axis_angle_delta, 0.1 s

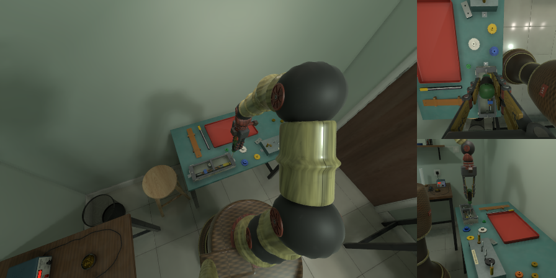R 494 -52 966, -2 -1 -100, -97 -23 2, 31. Base. Camera 46 180 1745, 55 -8 -83, -15 -99 0

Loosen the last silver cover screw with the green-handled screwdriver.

position: 0.4 0.3 -0.2; rotation: 0.01 -0.01 1.00 31.0; gripper: 0.0
base: 0.0 0.0 0.0
